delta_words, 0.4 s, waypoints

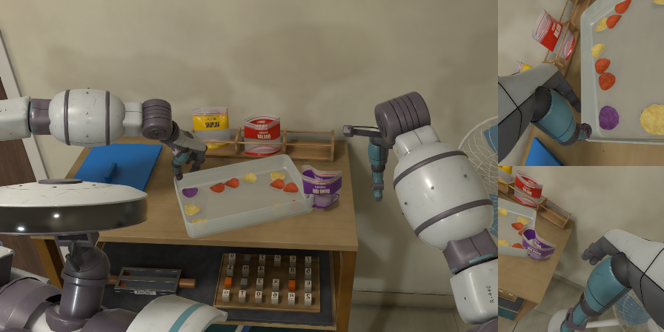R 272 719 965, 0 100 0, 18 0 98, 119, tips 21 -14 152, 30 130 154, 6 130 155. L -222 885 1233, -25 96 12, -74 -11 -67, 13, tips 22 -35 153, 23 -82 154, 9 -54 92. Camera 947, -2 58 82, 100 4 0

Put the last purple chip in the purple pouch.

R right 0t500500500m500500500 L right 2 near 3 tipnear 5 cw 16 tipright 3 close 13t500494499i501504499m500500497
